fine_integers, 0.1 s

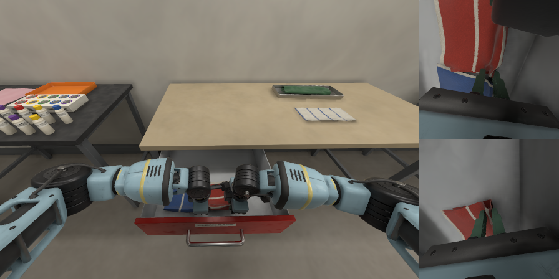R 435 -88 719, 7 10 -99, -100 -1 -7, 14. L 434 24 717, 7 -4 -100, -100 0 -7, 18. Base. Head 0 43. Camera 206 0 1289, 73 0 -68, 0 -100 0
43537,-8754,71912,-21504,21231,329,1410,43354,2399,71712,-21999,22074,-1238,1808,0,0,0,-6,7521

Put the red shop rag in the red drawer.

43551,-8750,71917,-21508,21224,323,1774,43369,2402,71709,-21989,22088,-1236,1843,1,0,0,-6,7547
